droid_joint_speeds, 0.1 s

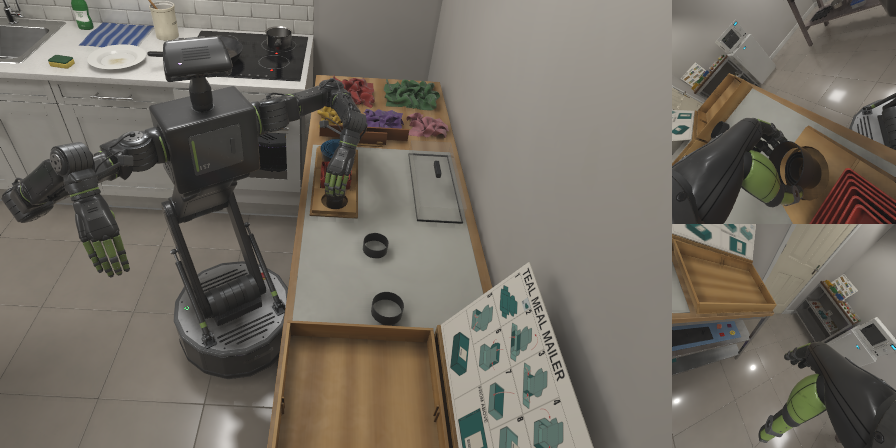R joints 92 72 -48 107 -98 101 -150, 433 -373 309, 0 0 -100, 100 0 0, 96, tips 15 -12 123, 21 106 124, 4 106 125, -13 107 122, -28 104 102. L joints 113 115 -105 135 109 -70 -37, 258 336 97, 1 0 -100, -56 83 -1, 65, tips 15 -6 124, 21 -86 126, 4 -86 126, -13 -81 122, -28 -90 109. Torso joints 411. Base. Camera 1324 -383 1140, -60 41 -69, 53 85 5

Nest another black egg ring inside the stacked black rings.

[0.00, 0.00, 0.00, 0.00, 0.00, 0.00, 0.00, 0.00, 0.000, 0.000, 0.000, 0.000, 0.000, 0.000, 0.000, 0.000, 0.000, 0.000, 0.000, 0.000, 0.000, 0.000, 0.000, -0.03, 0.02, -0.05, 0.02, -0.04, 0.06, -0.03, 0.48, 0.000, 0.000, 0.000, 0.000, 0.000, 0.000, 0.000, 0.000, 0.000, 0.000, 0.000, 0.000, 0.000, 0.000, 0.000, 0.000, 0.000, 0.000, 0.00]
